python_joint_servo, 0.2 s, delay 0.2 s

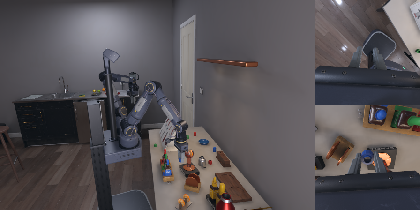R joints 0 28 -58 104 16 44 121, 326 -493 141, 0 -1 -100, 3 100 -1, 28. L joints 33 -17 1 111 -17 75 0, 241 413 327, 1 -1 -100, 50 -87 1, 25. Torso joints 576. Base. Camera -181 -1488 808, 33 91 -26, 94 -35 -4
right.servo_j([-0.007, 0.495, -1.020, 1.822, 0.283, 0.771, 2.106])
right.gripper.move(0.028)
left.servo_j([0.581, -0.302, 0.012, 1.940, -0.293, 1.317, -0.003])
left.gripper.move(0.025)
torso.move(0.576)
base.move(0.000, 0.000, 0.000)

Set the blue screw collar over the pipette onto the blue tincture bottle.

right.servo_j([-0.008, 0.495, -1.021, 1.823, 0.283, 0.772, 2.106])
right.gripper.move(0.000)
base.move(0.001, 0.013, 0.000)
